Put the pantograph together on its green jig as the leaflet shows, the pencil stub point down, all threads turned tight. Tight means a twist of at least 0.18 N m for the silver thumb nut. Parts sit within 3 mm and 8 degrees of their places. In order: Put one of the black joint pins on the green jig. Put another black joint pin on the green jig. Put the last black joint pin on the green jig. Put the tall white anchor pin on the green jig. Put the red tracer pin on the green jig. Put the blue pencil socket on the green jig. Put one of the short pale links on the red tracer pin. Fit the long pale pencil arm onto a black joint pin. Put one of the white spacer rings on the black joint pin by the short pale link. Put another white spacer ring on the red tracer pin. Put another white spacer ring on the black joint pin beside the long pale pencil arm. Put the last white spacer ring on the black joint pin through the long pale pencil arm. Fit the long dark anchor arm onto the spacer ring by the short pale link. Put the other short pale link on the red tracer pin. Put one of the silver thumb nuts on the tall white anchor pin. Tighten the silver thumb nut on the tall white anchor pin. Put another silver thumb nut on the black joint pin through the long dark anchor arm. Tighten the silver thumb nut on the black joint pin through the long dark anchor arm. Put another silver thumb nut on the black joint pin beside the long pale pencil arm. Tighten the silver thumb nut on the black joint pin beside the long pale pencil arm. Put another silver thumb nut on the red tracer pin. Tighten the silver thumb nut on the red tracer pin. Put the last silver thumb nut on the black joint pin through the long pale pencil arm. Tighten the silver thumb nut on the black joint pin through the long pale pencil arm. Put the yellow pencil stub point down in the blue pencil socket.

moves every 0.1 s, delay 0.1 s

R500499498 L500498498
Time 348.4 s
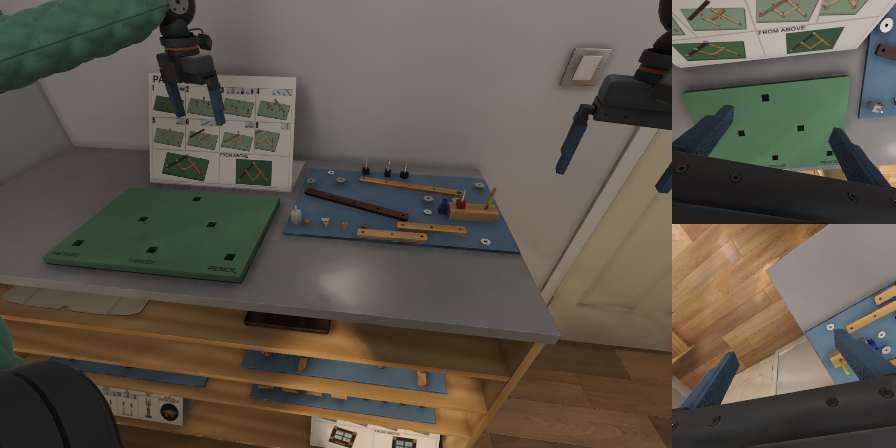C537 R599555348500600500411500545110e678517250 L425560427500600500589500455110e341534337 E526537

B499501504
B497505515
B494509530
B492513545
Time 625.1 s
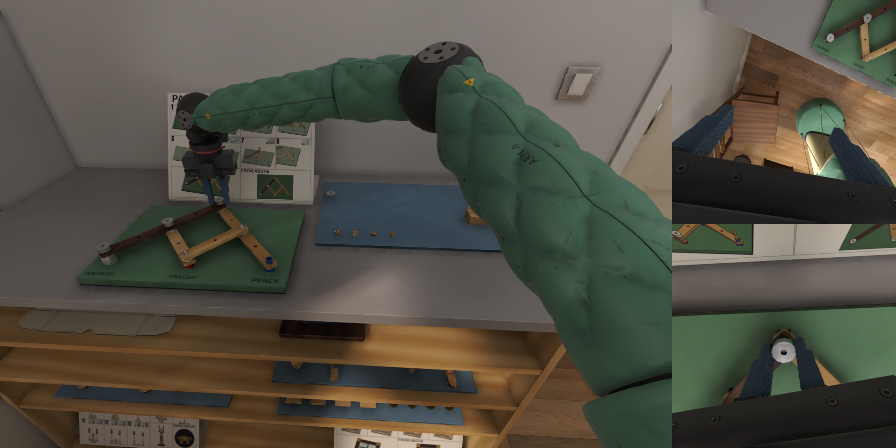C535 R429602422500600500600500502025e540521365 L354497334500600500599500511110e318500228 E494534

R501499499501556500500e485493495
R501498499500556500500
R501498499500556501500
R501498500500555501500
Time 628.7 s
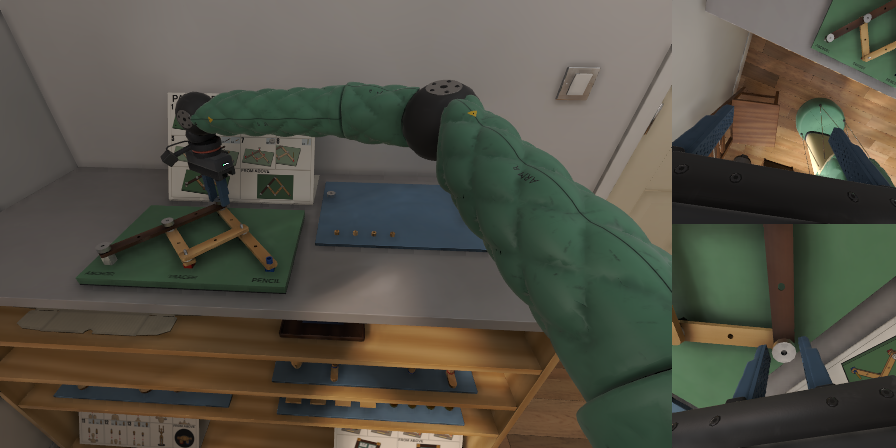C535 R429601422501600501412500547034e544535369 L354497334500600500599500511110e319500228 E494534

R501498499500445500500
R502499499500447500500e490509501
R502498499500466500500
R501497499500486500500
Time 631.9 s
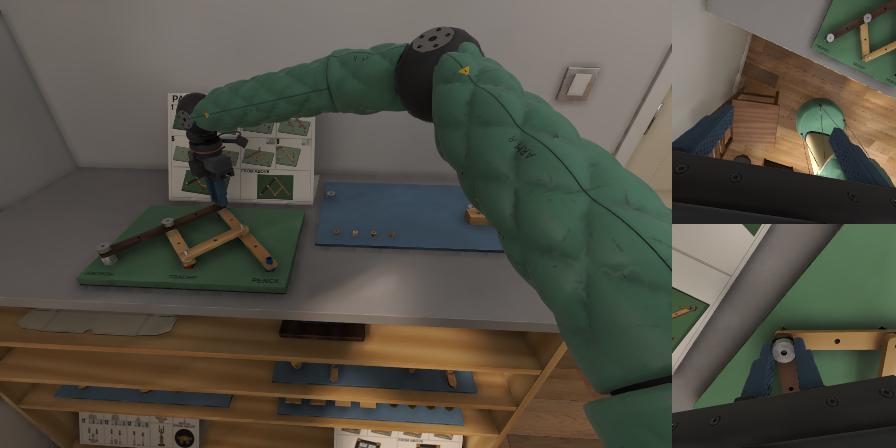C535 R429602422500600500570500429023e538517364 L354497334500600500599500511110e318500228 E494534

R501498499501556501500
R501498499501553500500
R501498500500534500500
hold
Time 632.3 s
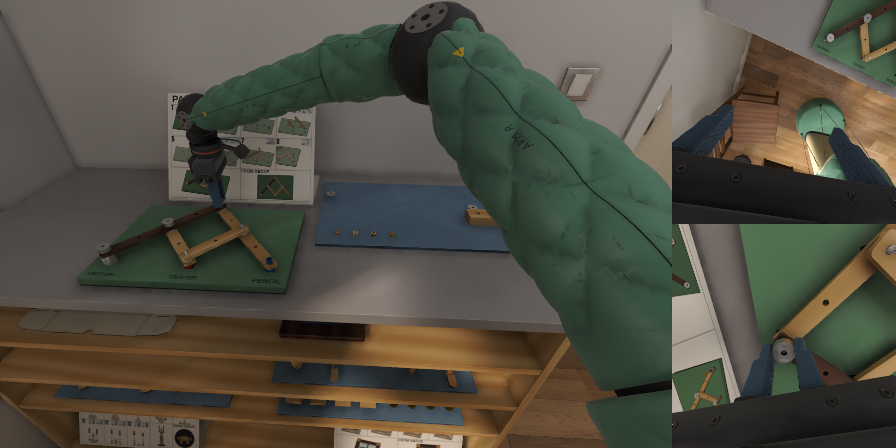C535 R429602422500600501499501400023e535510361 L354497334500600500599500511110e318500228 E494534

hold
hold
R502498499501498501511
R501498499501493501500
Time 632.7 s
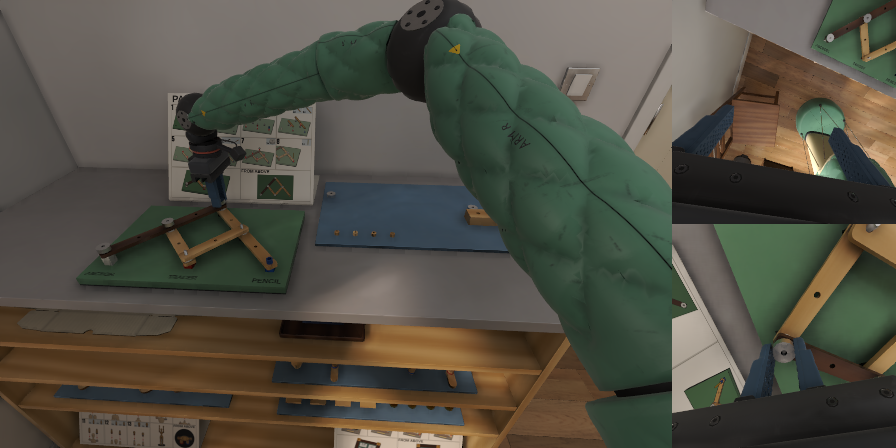C535 R429602422500600500488500401023e534510361 L355497334500600500599500511110e319500228 E494534

R501498499500475500500
R501499499500456500500
R502499499500446500500
R502499499500444500500
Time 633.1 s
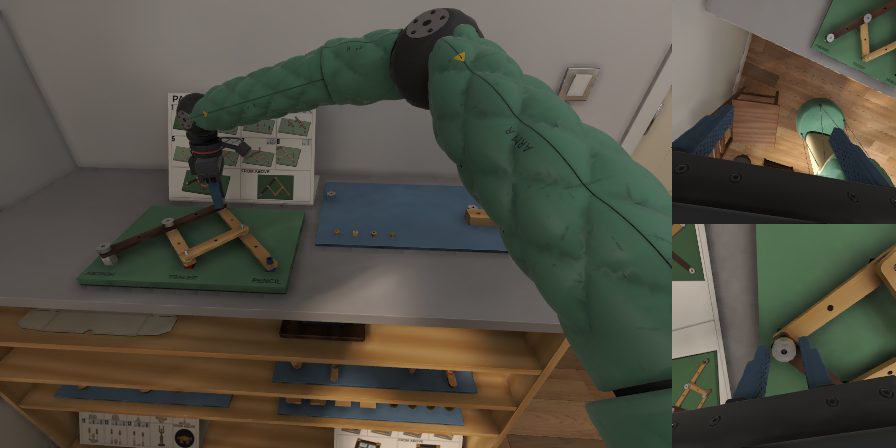C535 R429602422500600500541500409034e538514363 L355497334500600500599500511110e319500228 E494534

R501498499500444500500
R501498499500444501500e497520505
R501498499500444501500
R501499498500445500500
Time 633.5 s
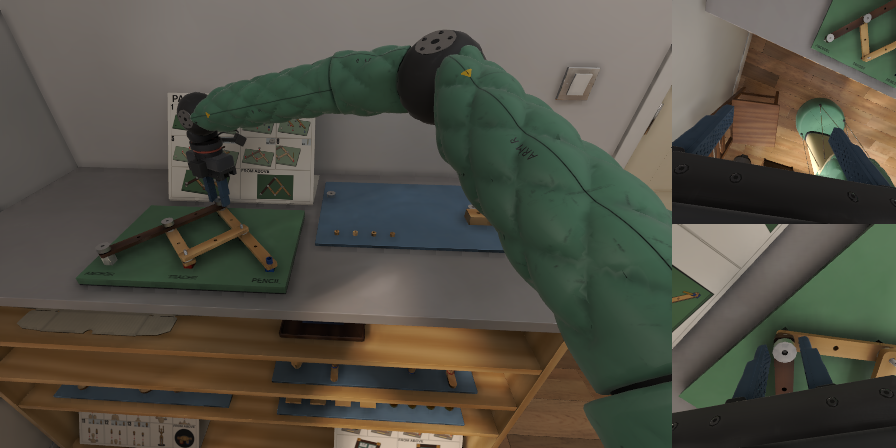C535 R429602422499600500590500456034e539518364 L354497334500600500599500511110e319499228 E494534

R501499499500444500500
R501499499500444500500
R502499499500444500500
R502498499500445500500
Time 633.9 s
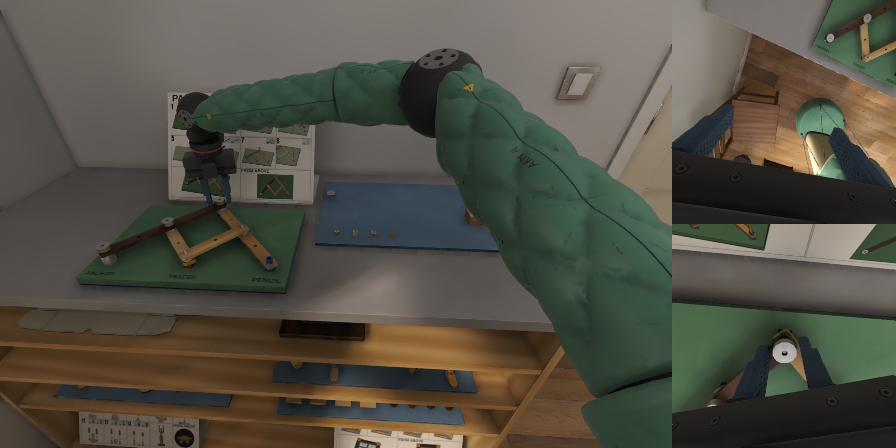C535 R429602422500600499594500534034e541524366 L354497334500600500599500511110e319499228 E494534

R501498499500444500500e494516502
R501498499500444501500
R501498499500445500500
R502499499500444500500
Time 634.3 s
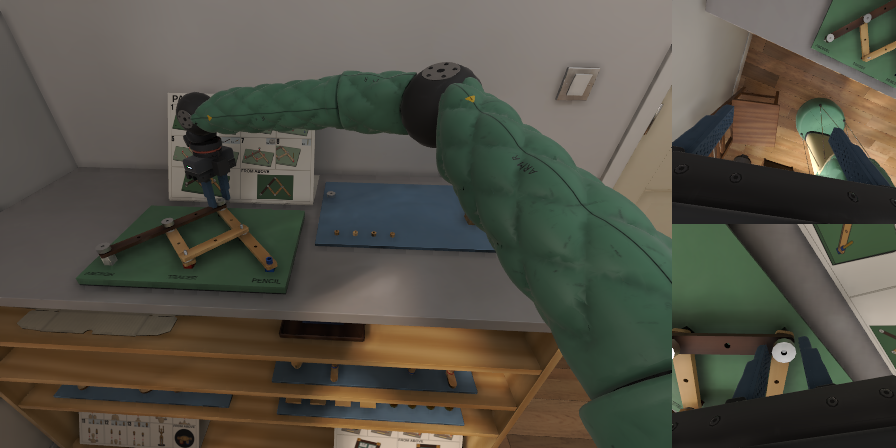C535 R429602422501600499532500595034e543529368 L354497334500600500599500511110e318500228 E494534

R500499499500444500500
R501499499499444500500
R501498498499445500500e490513501
R501498499500444500500
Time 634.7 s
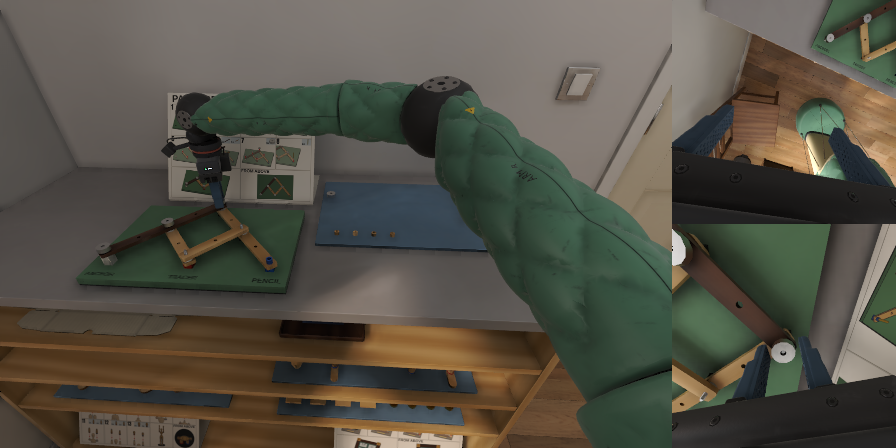C535 R429602422501600499463501593034e543533368 L354497334500600500599500511110e319500228 E494534

R501498499500444501500
R501499499500445500500
R502499499500444500500
R501498499500444500500e491509500
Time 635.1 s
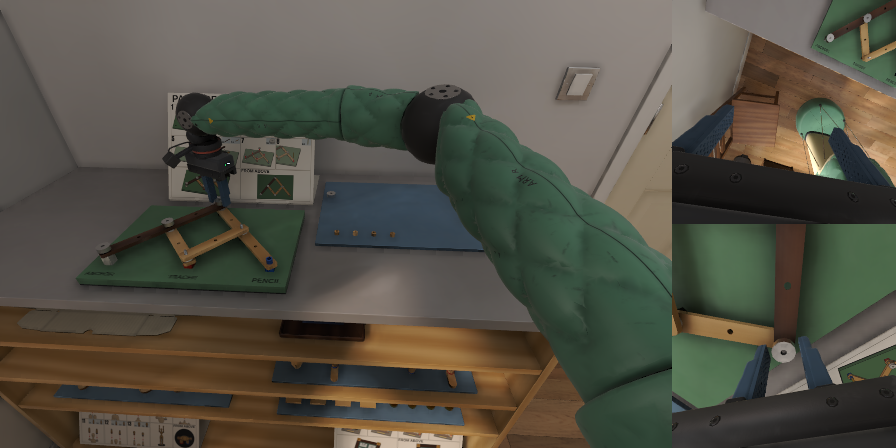C535 R429602422501600500404501529034e544536369 L354497334500600500599500511110e319500228 E494534

R501499499500444500500
R501498499500448500500
R501498499500466500500
R502497500500487500500
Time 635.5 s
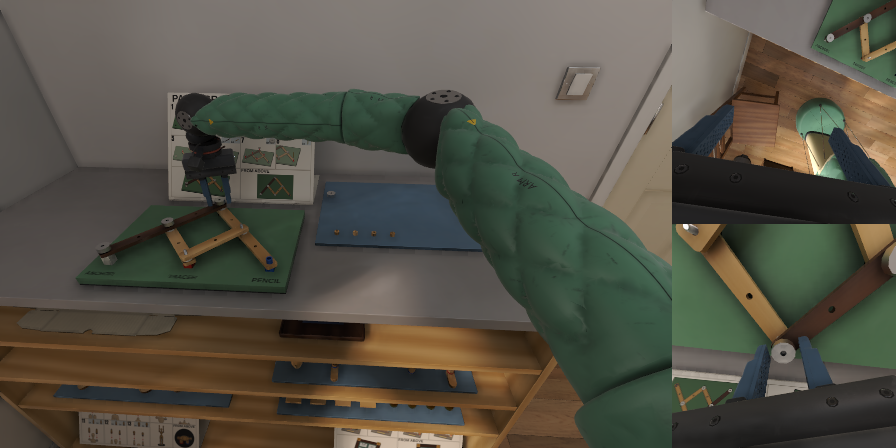C535 R429602422501600501407501462034e544538369 L354497334500600500599500511110e319500228 E494534

R501498499
hold
hold
hold
R502498499500502500466
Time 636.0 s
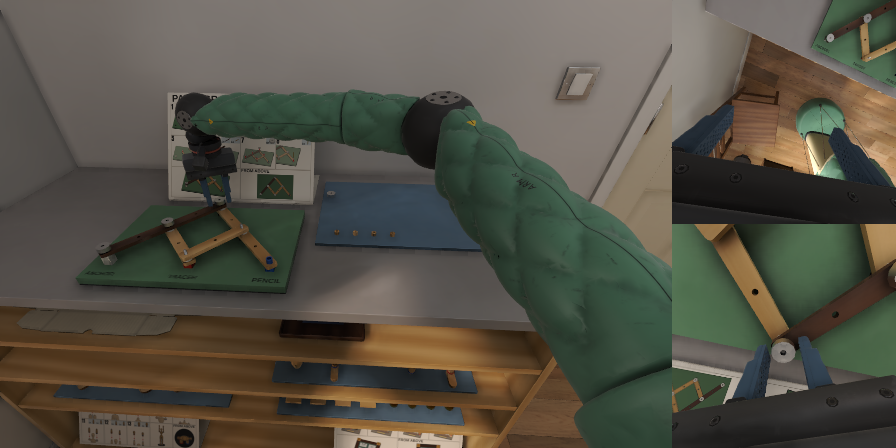C535 R429602422501600501408501461034e544538369 L354497334500600500599500511110e319500228 E494534

R502498499500507500500
R501498499500525500500
R501498499500544500500
R501498499500553501500
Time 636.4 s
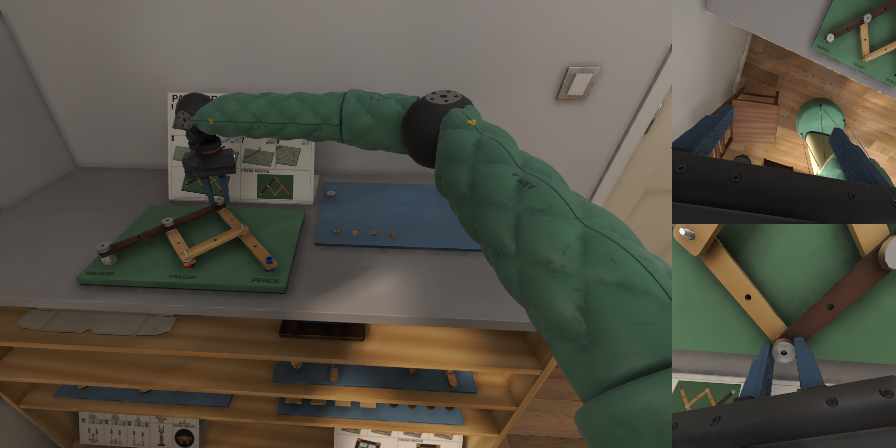C535 R429602422501600500400501493025e544537369 L354497334500600500599500511110e319500228 E494534

R501498499501556501500e489497499
R501498499501555500500
R501498499501556500500
R501498499501556501500
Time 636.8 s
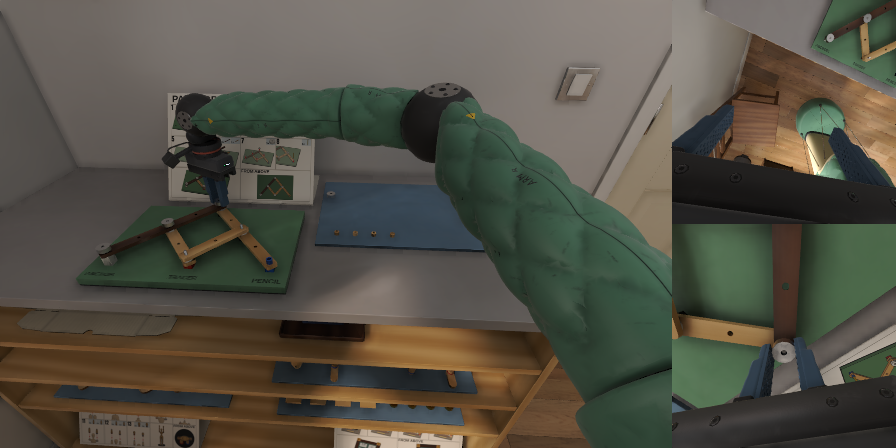C535 R429602422501600500425501567025e544534369 L354497334500600500599500511110e318500228 E494534

R501498499501556501500
R501498500500555500500
R501498500500555500500e488496497
R501498499501556500500
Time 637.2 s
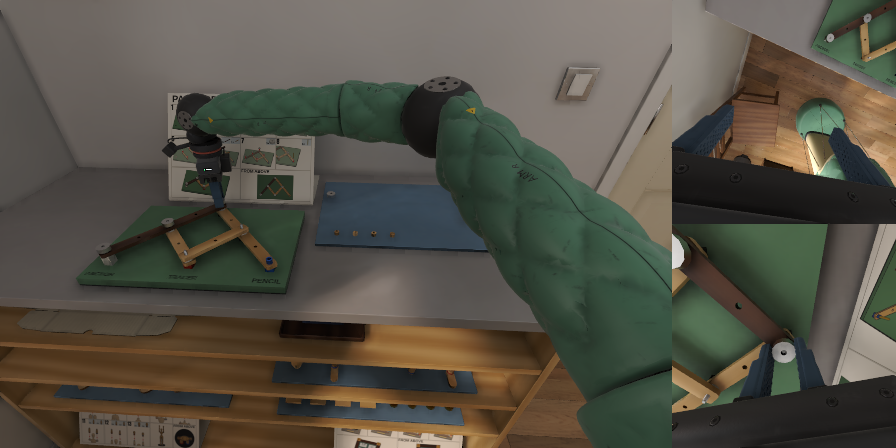C535 R429602422501600499495501600025e543532368 L354497334500600500599500511110e318500228 E494534

R501498499502557500500
R501498499501556500500
R501499500501555500500
R501499500501555500500
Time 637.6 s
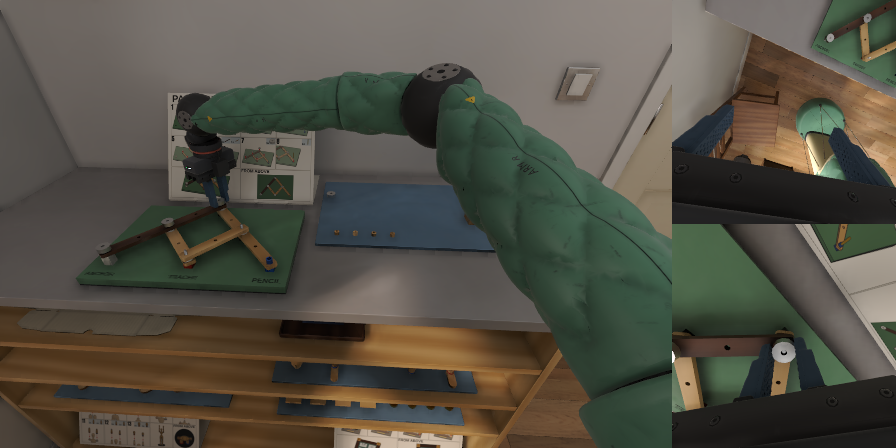C535 R429602422500600500561500579025e542528367 L354497334500600500599500511110e319500228 E494534

R501498499501555500500e489494496
R502498499501557500500
R501499500501556500500
R501499500500556500500
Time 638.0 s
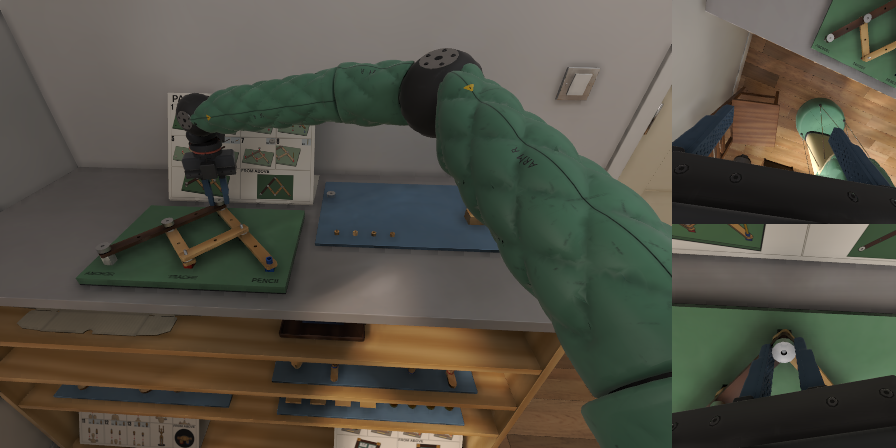C535 R429602422500600500599500511025e541524366 L354497334500600500599500511110e319500228 E494534

R502499500501555500500e486494496
R502499499501557500500
R501499499501555500500
R501498499500556500500
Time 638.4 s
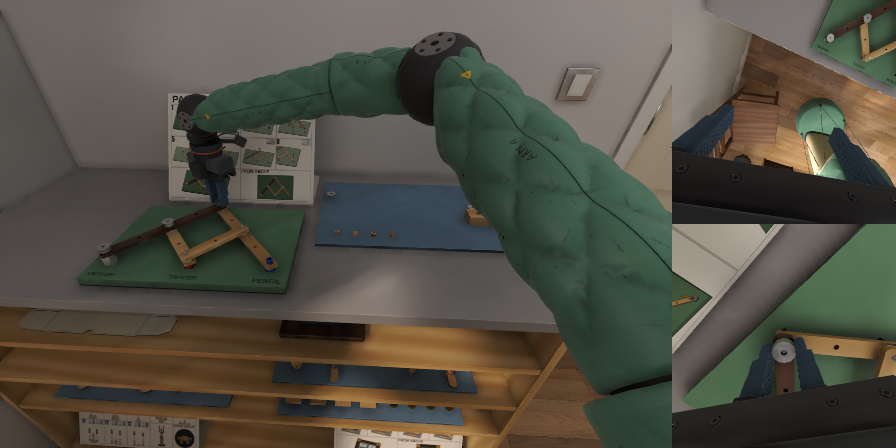C535 R429602422500600500578500437025e539519365 L354498334500600500599500511110e319500228 E494534

R501498499500556500500
R501498499500556500500e483494494
R501498499501552500500
R501499499501534500500
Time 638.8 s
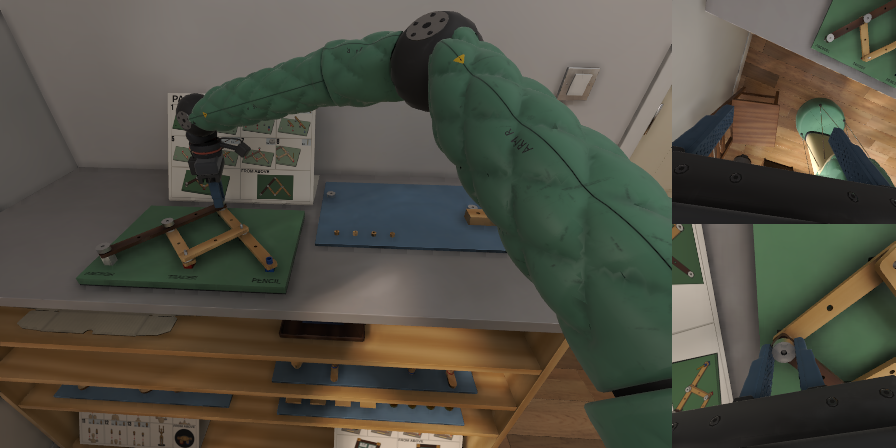C535 R429602422501600500509500400025e536513362 L354497334500600500599500511110e318500228 E494534

hold
hold
hold
R501498500500498501510
R501498499500493501500
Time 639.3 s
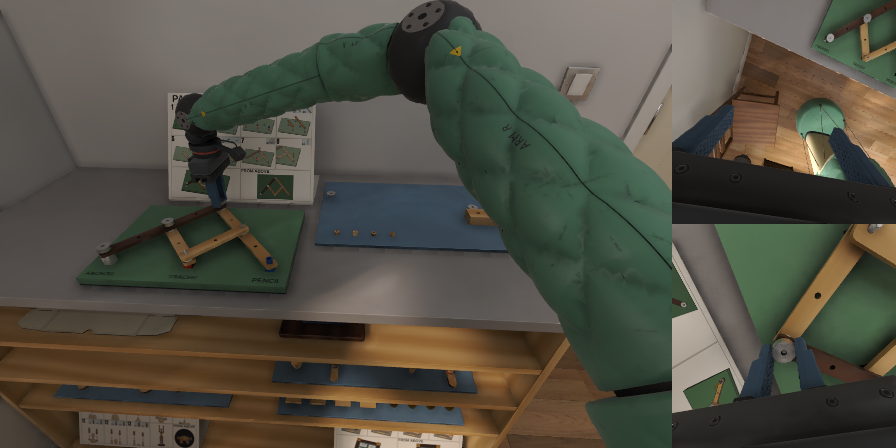C535 R429602422501600500489500401025e535511361 L355497335500600500599500511110e319499228 E494534

R501498499500475500500
R501498499500456500500
R501498499500447500500
R502499499500445500500
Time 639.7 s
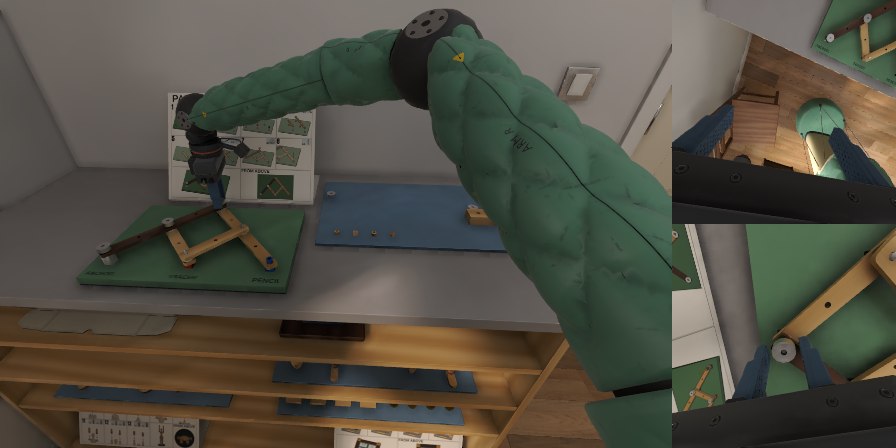C535 R429602422501600500522500403035e537513362 L355497334500600500599500511110e319499228 E494534

R502499499500444500500
R501498499500445500500
R501498499500444500500e496518504
R500498499500444500500
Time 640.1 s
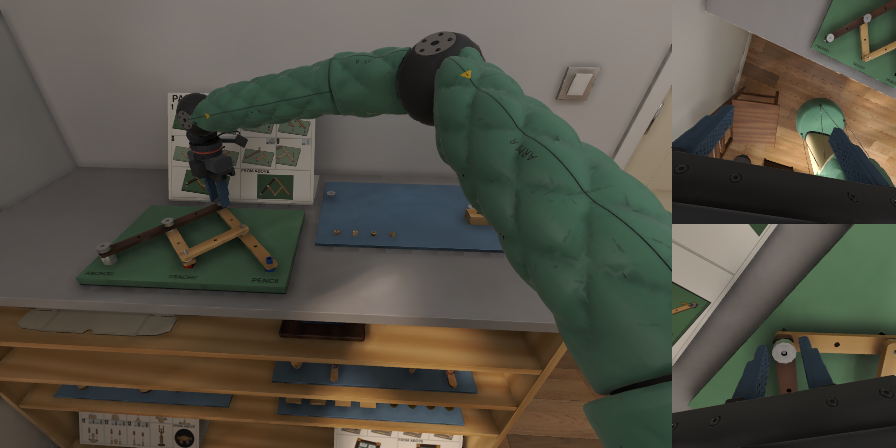C535 R429602422501600500585500448035e540520365 L355497334500600500599500511110e319500228 E494534

R501498499499445500500
R501499498499444500500
R502499499500444500500
R502499499500444500500
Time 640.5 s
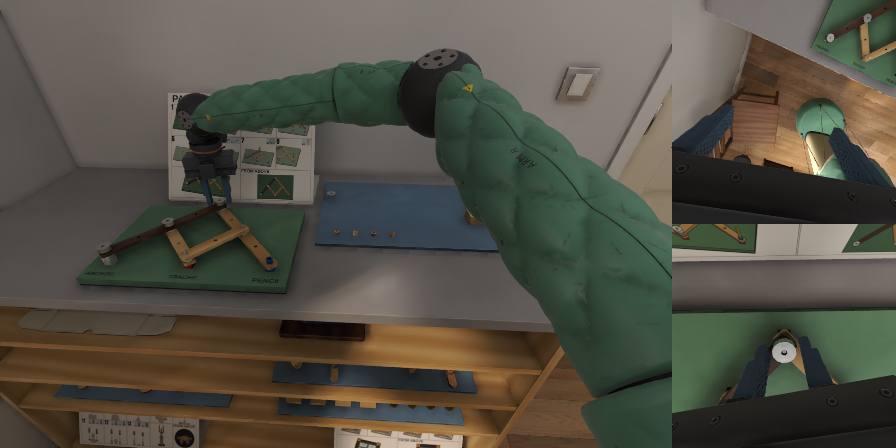C535 R429602422501600500597500525035e541524366 L354497334500600500599500511110e319500228 E494534

R501499499500444500500
R501497499500445500500e492514502
R501498498499444500500
R501498499499444500500
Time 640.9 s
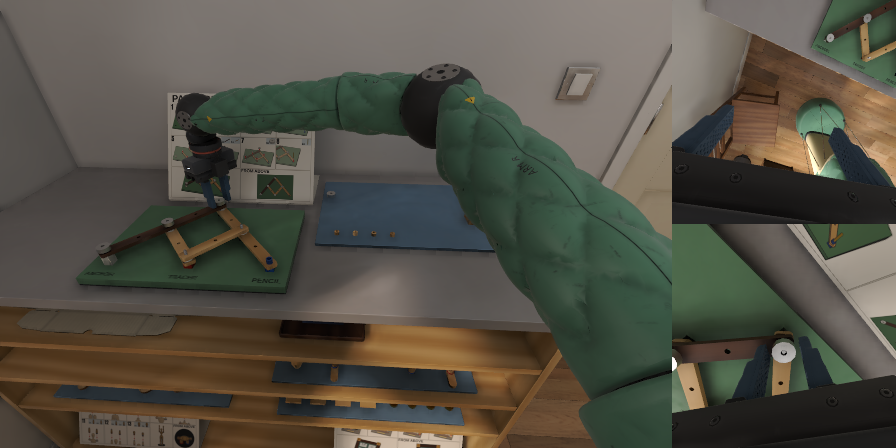C535 R429602422501600500550499587035e542529367 L354497334500600500599500511110e318500228 E494534

R501499499499443500500
R501498499500444500500
R501499499500445500500
R501498499500445500500e493511500
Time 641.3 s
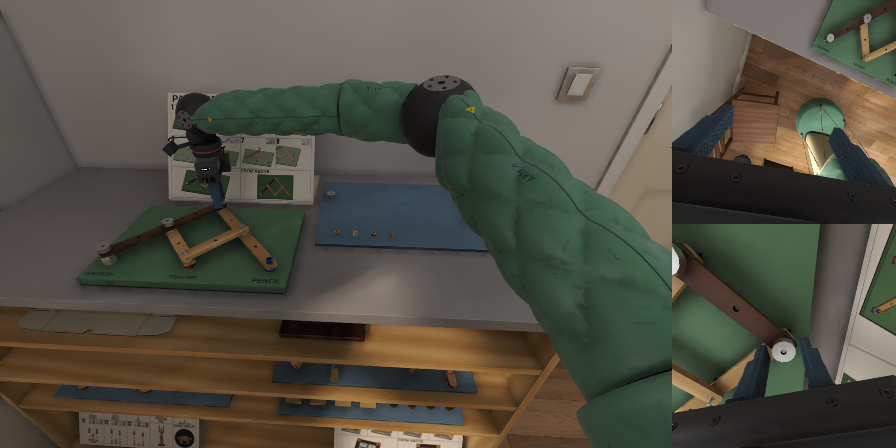C535 R429602422501600500462500593035e543534368 L354497334500600500599500511110e319500228 E494534

R501498499500444500500
R501498499499444500500
R501499499499444500500
R501498499500444500500
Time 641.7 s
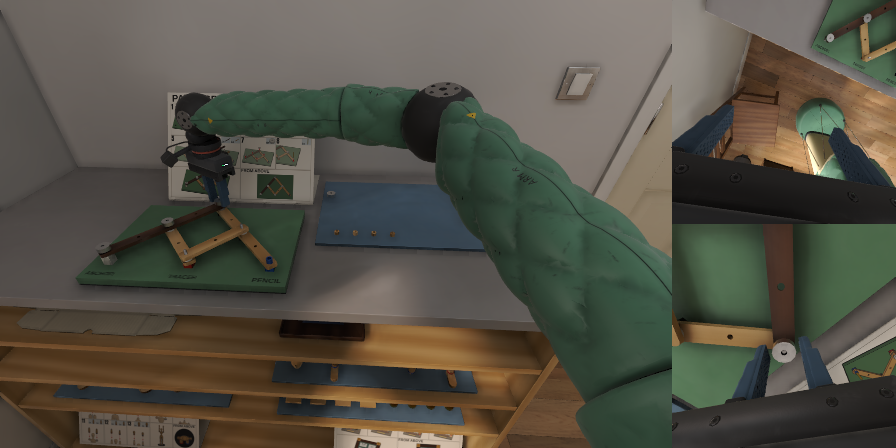C535 R429602422501600500412501547035e544535369 L354497334500600500599500511110e319500228 E494534

R502499499500445500500
R501498499500448500500e491508500
R501498499500467500500
R501497499
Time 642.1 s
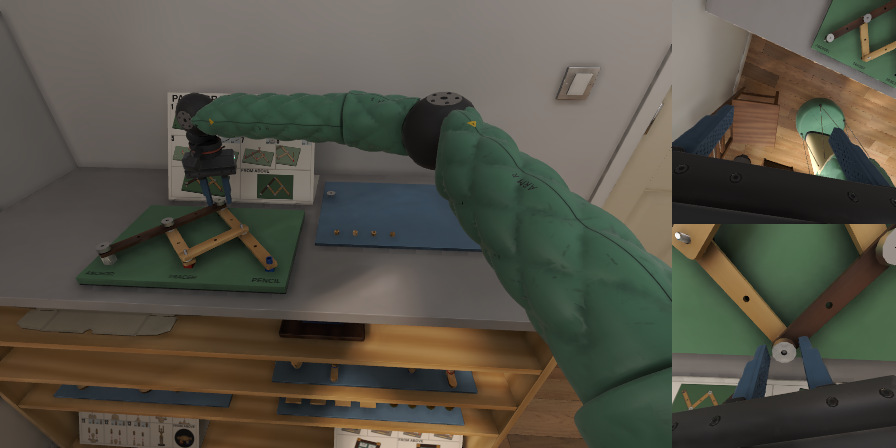C535 R429602422501600501404501471035e544538369 L354497334500600500599500511110e319500228 E494534

hold
R502498500500500500500
hold
R501499499
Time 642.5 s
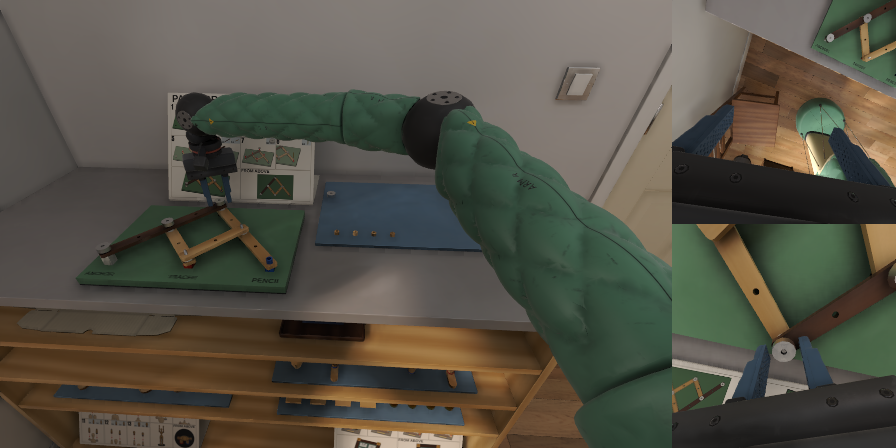C535 R429602422501600501408501460035e544538369 L354497334500600500599500511110e319500228 E494534

hold
hold
R501498499500502500465
R501498499500507500500
R501498499500525500500
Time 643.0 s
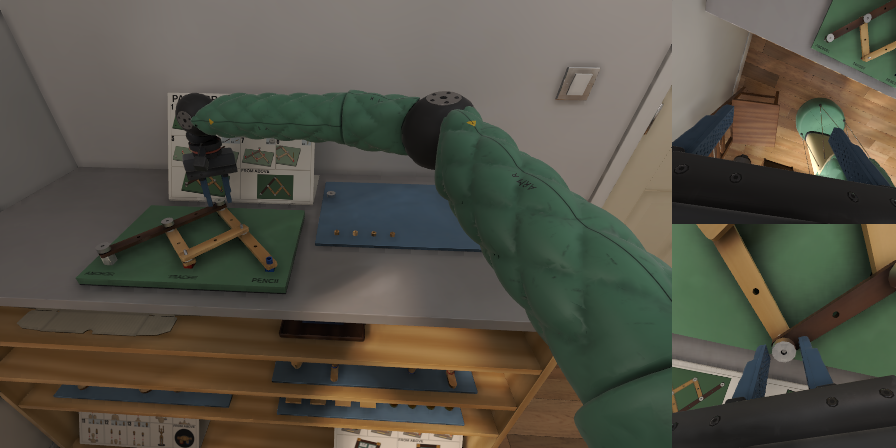C535 R429602422501600501408501461035e544538369 L354497334500600500599500511110e319500228 E494534

R502498499500545500500
R501498499501555500500
R501498499501556500500
R501498498500556501500
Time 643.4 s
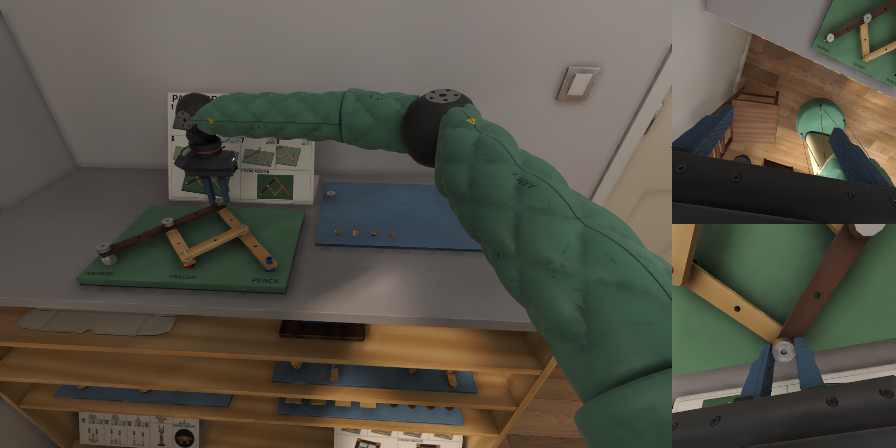C535 R429602422501600500401501514024e544537369 L354497334500600500599500511110e319500228 E494534

R501498499500557501500e490497498
R501498499501556500500
R501498499501556500500
R501498499501557500500
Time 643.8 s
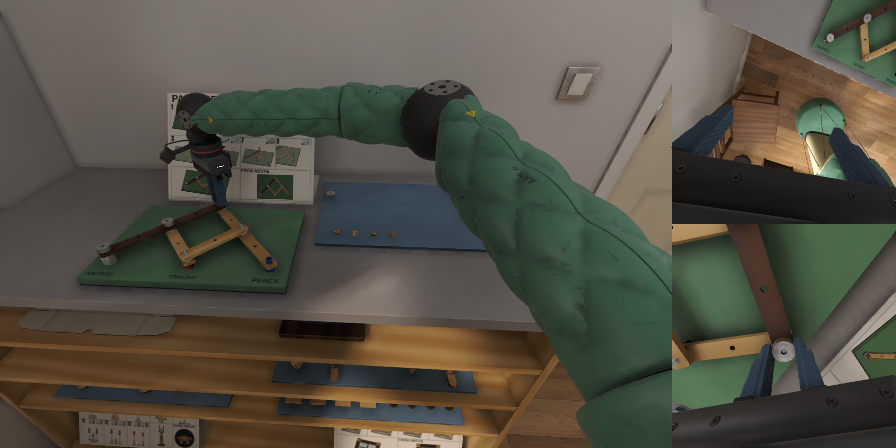C535 R429602422501600500441501581024e543534368 L354497334500600500599500511110e318500228 E494534

R501498499500557501500
R501498499501556501500
R501498499501556500500e489495497
R501498499500557500500
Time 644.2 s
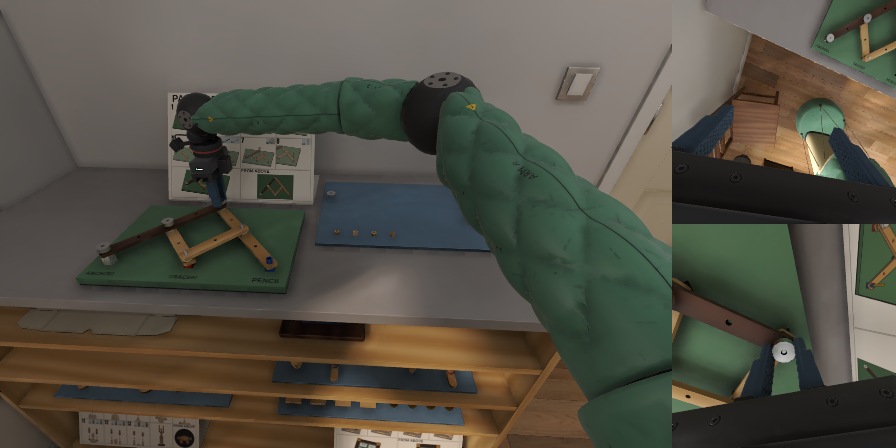C535 R429602422500600500529500596023e543529368 L354497334500600500599500511110e319500228 E494534

R501498499500556500500
R501498499501556500500
R501498499501556500500
R501498499501557500500e489494496
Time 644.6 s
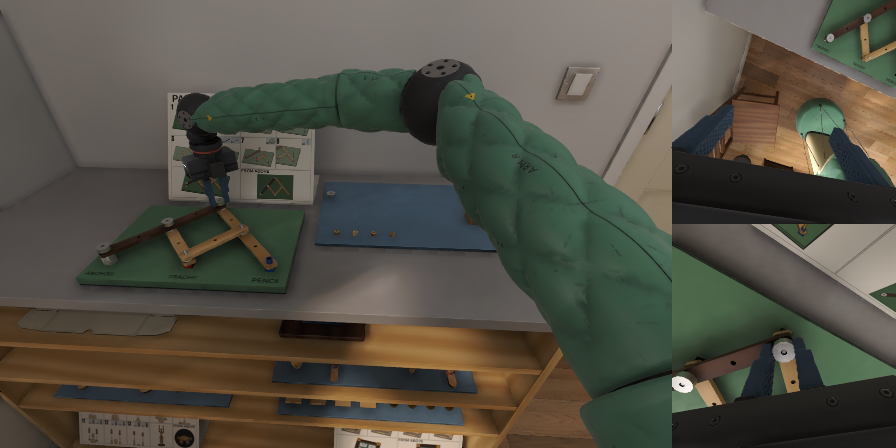C535 R429602422500600500584500555023e542527367 L354497334500600500599500511110e318500228 E494534

R501499500501554500500
R501498500501543500500
R501498500501530500500
R501498499500518500500
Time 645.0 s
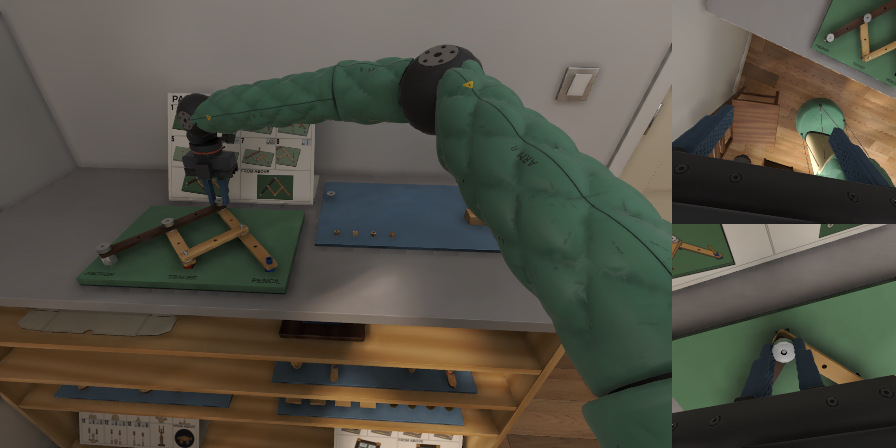C535 R429602422500600500598500480023e541522366 L354497334500600500599500511110e318500228 E494534

R501498499500512500500
R501498499500509500500
R501498499500508500500
R501498499501508500500
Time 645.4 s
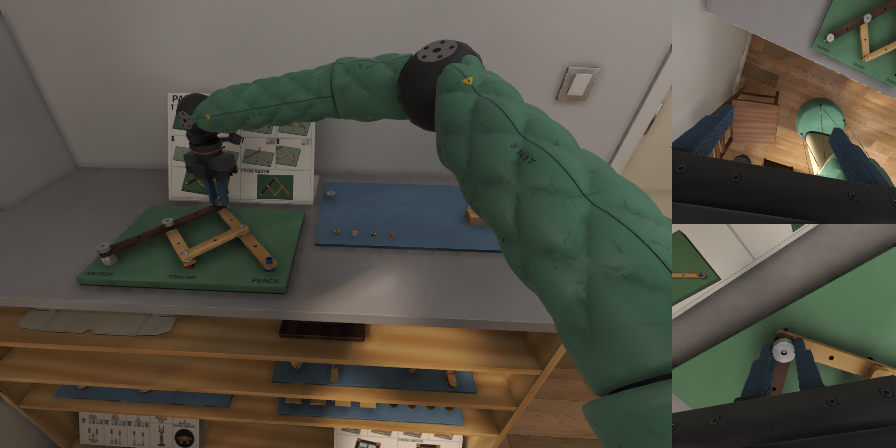C535 R429602422500600500594500466023e540521365 L354497334500600500599500511110e318500228 E494534

R501498499501508500500
R501498499500509501500
R501498499500509501500
R501498499500499500500
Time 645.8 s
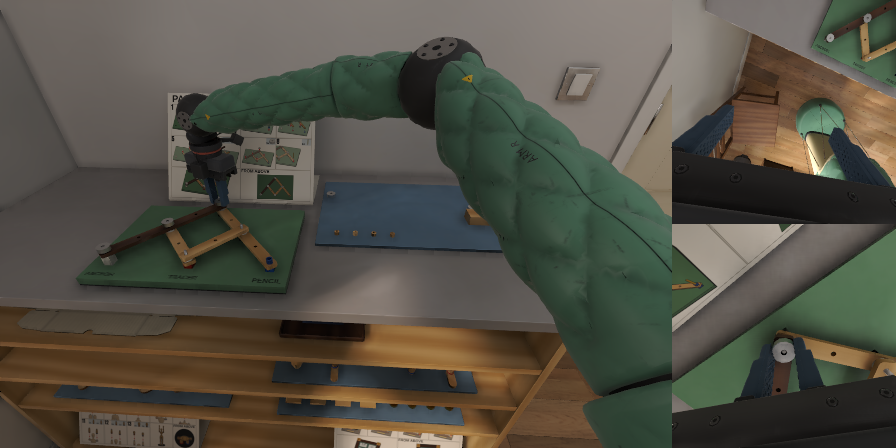C535 R429602422500600500590500457023e540520365 L354497334500600500599500511110e319500228 E494534

hold
hold
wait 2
R501498499500501500500
R501498499500504500500
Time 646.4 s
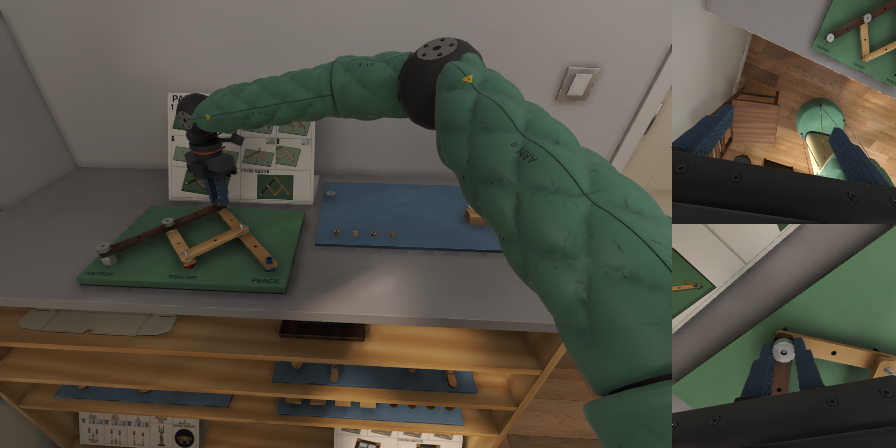C535 R429602422500600500590500457023e540520365 L354497334500600500599500511110e319500228 E494534

R501498499500509500500
R501498499501514500500
R501498499501516500500
R501498499500516500500
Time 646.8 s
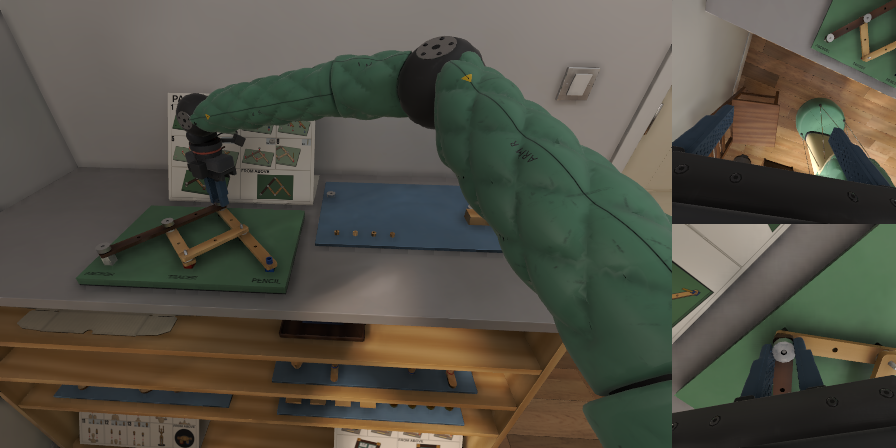C535 R429602422500600500585500448023e540520365 L354497334500600500599500511110e318500228 E494534

hold
R501498499500505500500
hold
hold
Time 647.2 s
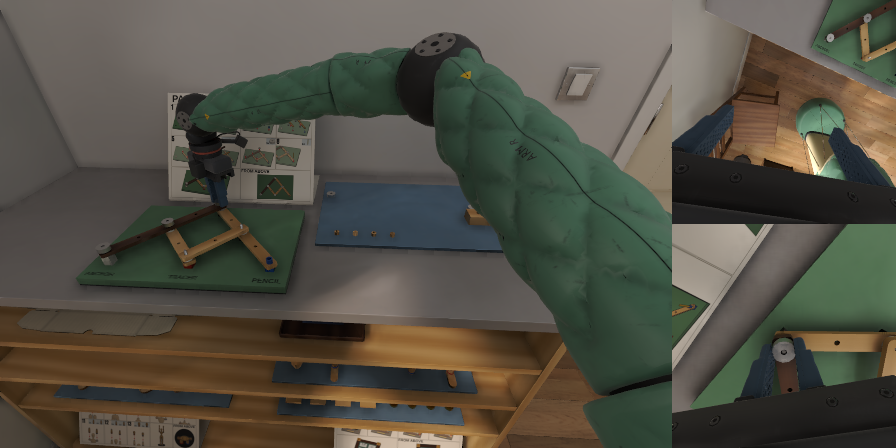C535 R429602422501600500578500437023e539519365 L354497334500600500599500511110e319500228 E494534

R502498499500502501515
hold
R501498499500501500500
hold
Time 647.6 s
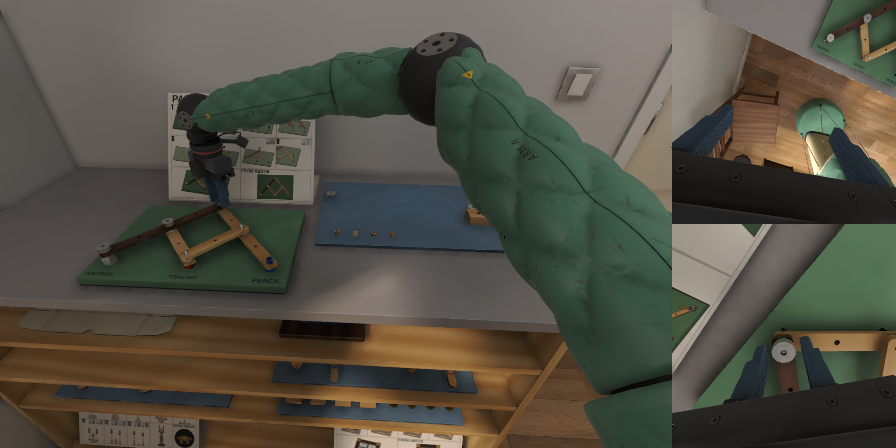C535 R429602422500600500577500436038e540519365 L354497334500600500599500511110e319500228 E494534

hold
hold
hold
R502494499500501500500
R503488499
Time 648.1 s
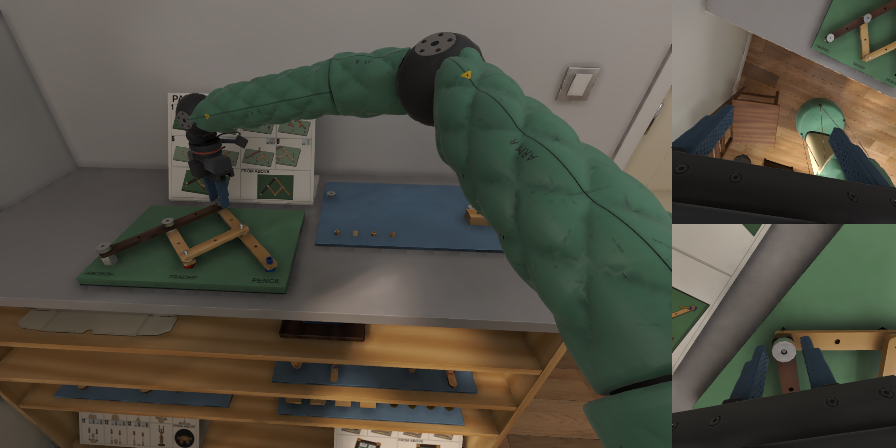C535 R429602422500600500577500436038e540519365 L354497334500600500599500511110e319500228 E494534

R510483499
R519482500500498500500
R533484501500495500500
R544488502500493500500
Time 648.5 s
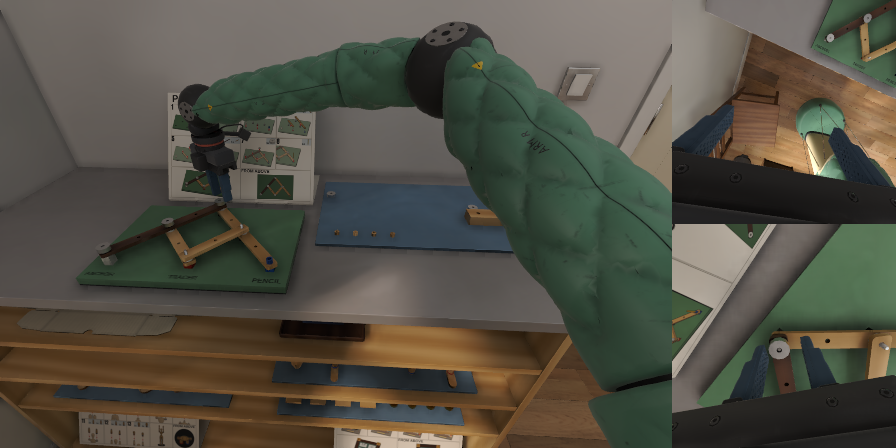C535 R432597422501600500577500436038e544516364 L355497334500600500599500511110e319500228 E494534

R553493503500493501500
R558497503500492500500
R559499502500491500500e544500500
R559498502500491500500
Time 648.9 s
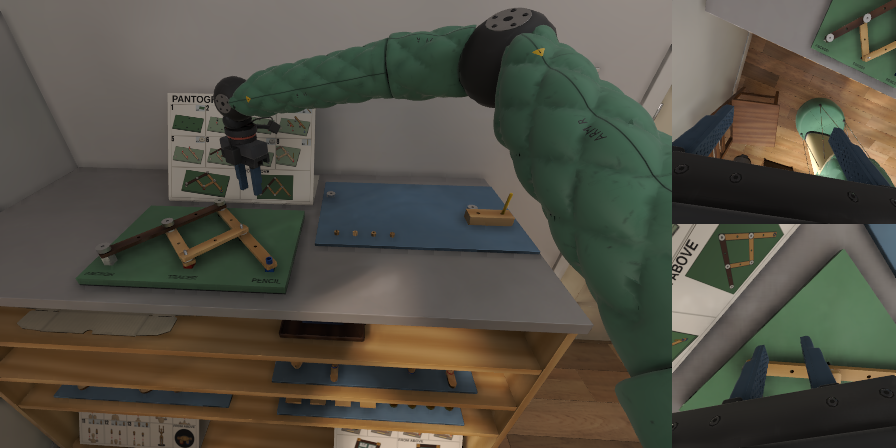C535 R452594423500600501583500445038e563512364 L355497334500600500599500511110e318500228 E494534

R559498503500492500500
R559499503499492500500
R560499503499491500500
R559499503500491500500
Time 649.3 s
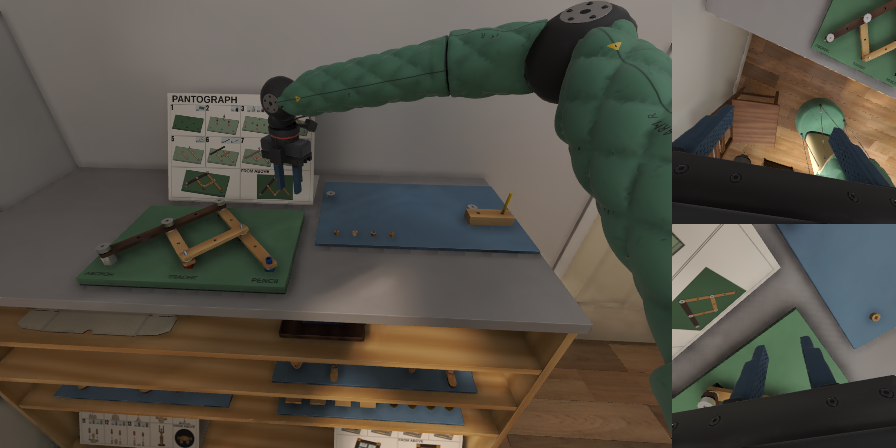C535 R479594425499600501590501457038e590512361 L354497334500600500599500511110e318500228 E494534

R559498503500492499500e540504491
R560498503500492499500e539505490
R558498502500492500500e538506489
R560499503500491500500
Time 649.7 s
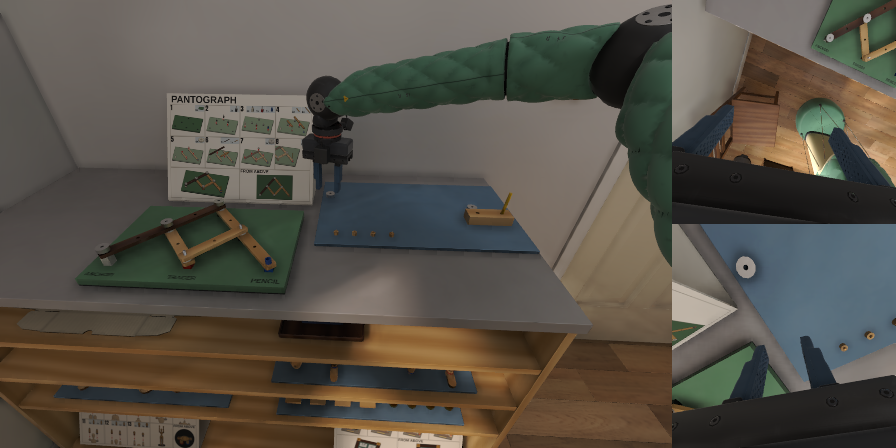C535 R503594426500600501595500468038e609512355 L354497334500600500599500511110e318500228 E494534

R560498503500491500500
R559499503500492500500
R560499503500492500500e535509485
R560499503499491499500e532508484
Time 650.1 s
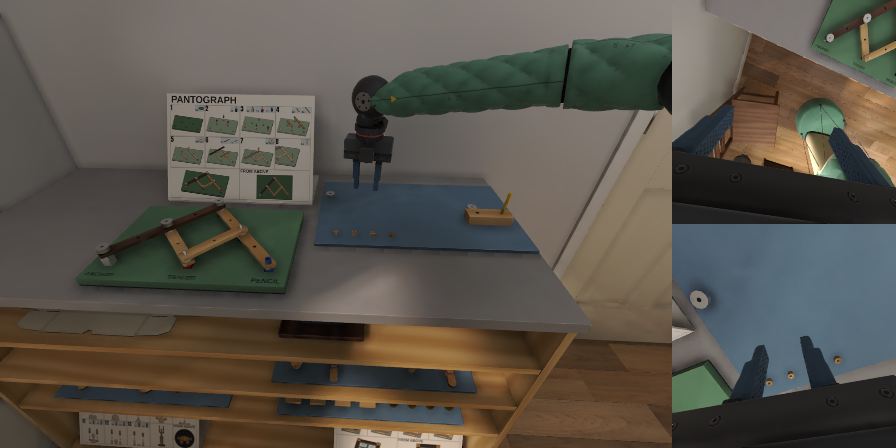C535 R527594428499600501598501480038e627515347 L354497334500600500599500511110e317500228 E494534

R558498503500491499500e530509484
R558499503500492500500e530512484
R559498503500492500500e530510482
R560499502500492500500e527510483
